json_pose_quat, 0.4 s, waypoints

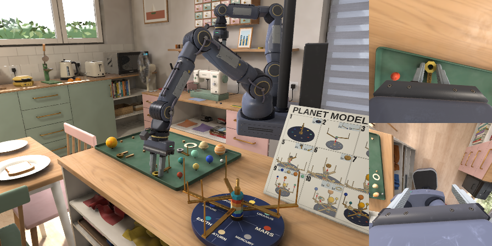R 354 -131 1247, 0 0 -100, 0 -100 0, 110. L 300 669 860, 3 20 -98, 99 -16 0, 29. Base. Camera -215 1416 1317, 45 -85 -29, -89 -46 -3
{"right": {"position": [0.354, -0.131, 1.247], "rotation": [0.000, 1.000, 0.000, -0.001], "gripper": 0.110}, "left": {"position": [0.300, 0.669, 0.860], "rotation": [0.065, -0.759, -0.643, -0.076], "gripper": 0.029}, "base": [0.000, 0.000, 0.000]}

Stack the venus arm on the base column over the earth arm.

{"left": {"position": [0.300, 0.669, 0.874], "gripper": 0.000}}
